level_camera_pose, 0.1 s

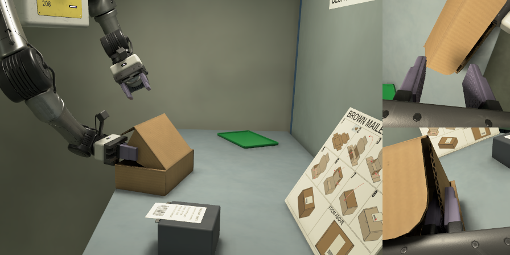R -153 323 1090, 93 7 -37, -38 4 -93, 2. L -163 169 1254, 47 82 -34, -88 48 -6, 52. Base. Camera 1253, 0 22 98, 100 -2 0
R462581523593507463462504407002 L459542563547582466412548494052 B500500500

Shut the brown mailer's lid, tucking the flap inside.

R462581523593506463463505407000 L459542558541587474411544508052
